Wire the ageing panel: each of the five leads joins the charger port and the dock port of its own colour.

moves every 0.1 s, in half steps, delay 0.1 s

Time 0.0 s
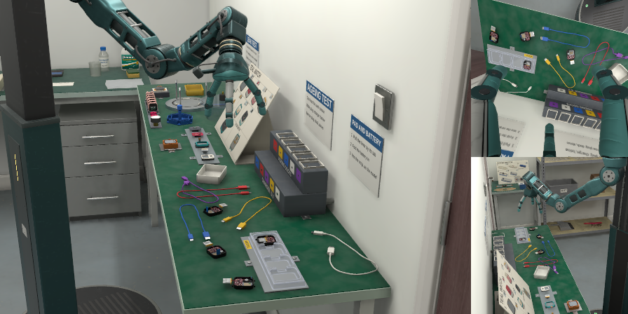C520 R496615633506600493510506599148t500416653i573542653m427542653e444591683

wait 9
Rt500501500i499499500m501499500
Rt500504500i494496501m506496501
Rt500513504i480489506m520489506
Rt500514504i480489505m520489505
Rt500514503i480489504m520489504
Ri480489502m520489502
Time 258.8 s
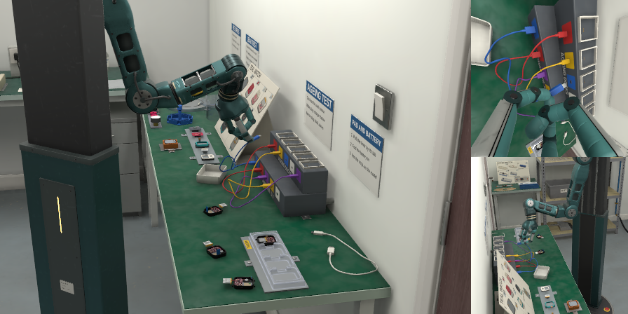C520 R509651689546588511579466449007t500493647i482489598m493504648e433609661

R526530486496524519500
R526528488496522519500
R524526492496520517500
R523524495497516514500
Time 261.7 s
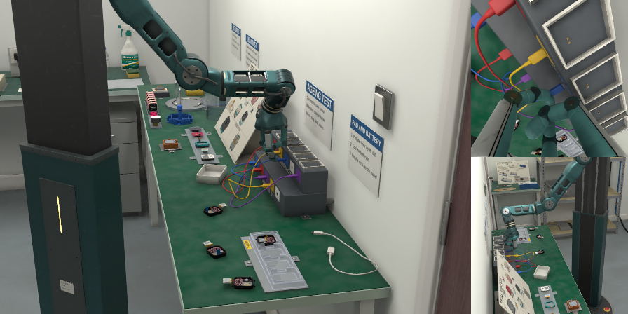C520 R527664686515599493564485425007t500492647i482489598m493504648e466594666

hold
R513498501
R517498504
R519496504
R521496503
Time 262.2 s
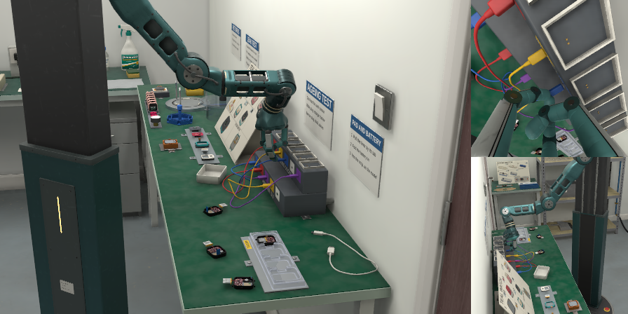C520 R527664686514599493564486425008t500492647i482489598m493504648e467593666

R522496505
R524496504
R527496505
R527496505
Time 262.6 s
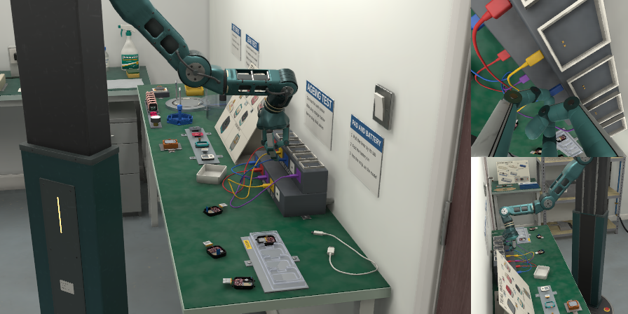C520 R529664686514599493564486425008t500492647i482489598m493504648e468592666

R527494505
R528494506
hold
hold
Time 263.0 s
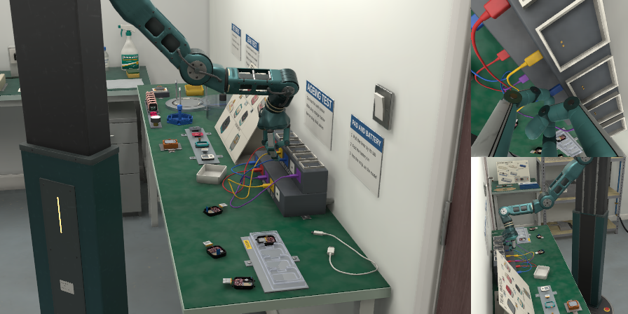C520 R529664686513599493564486425008t500492647i482489598m493504648e470591666

R528494506
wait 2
R532494506501500494500
R535494507
R539492509
R540492508
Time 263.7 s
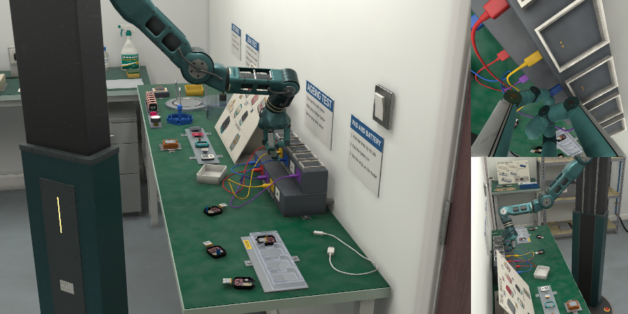C520 R529664686512599493564486425008t500492647i482489598m493504648e471590667

R540492508
hold
hold
hold
